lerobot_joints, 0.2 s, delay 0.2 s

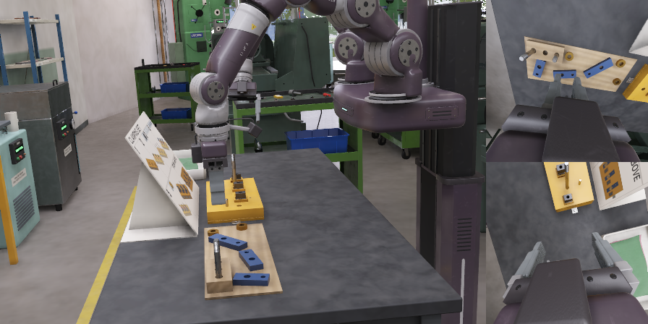R joints 37 28 37 79 31 55 -149, 411 -337 203, 7 48 -87, 100 -3 6, 94. L joints 24 46 15 81 0 38 -22, 484 378 162, -1 0 -100, 4 -100 0, 24. Torso joints 819. Base. Camera 445 1486 506, -2 -97 -24, -100 3 -6
{"right_j1.pos": 37.5, "right_j2.pos": 27.7, "right_j3.pos": 37.4, "right_j4.pos": 79.1, "right_j5.pos": 31.3, "right_j6.pos": 55.0, "right_j7.pos": -149.0, "right_grip.pos": 100, "left_j1.pos": 24.1, "left_j2.pos": 46.2, "left_j3.pos": 14.8, "left_j4.pos": 81.0, "left_j5.pos": 0.2, "left_j6.pos": 38.2, "left_j7.pos": -22.0, "left_grip.pos": 26, "t1.pos": 819.0, "forward.pos": 0.0, "left.pos": 0.0, "turn_left.pos": 0.0}

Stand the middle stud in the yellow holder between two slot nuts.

{"right_j1.pos": 37.5, "right_j2.pos": 27.7, "right_j3.pos": 37.4, "right_j4.pos": 79.1, "right_j5.pos": 31.3, "right_j6.pos": 55.0, "right_j7.pos": -149.0, "right_grip.pos": 100, "left_j1.pos": 32.2, "left_j2.pos": 55.9, "left_j3.pos": 10.3, "left_j4.pos": 68.5, "left_j5.pos": -0.3, "left_j6.pos": 45.3, "left_j7.pos": -29.6, "left_grip.pos": 26, "t1.pos": 819.0, "forward.pos": -0.2, "left.pos": 0.0, "turn_left.pos": 0.0}
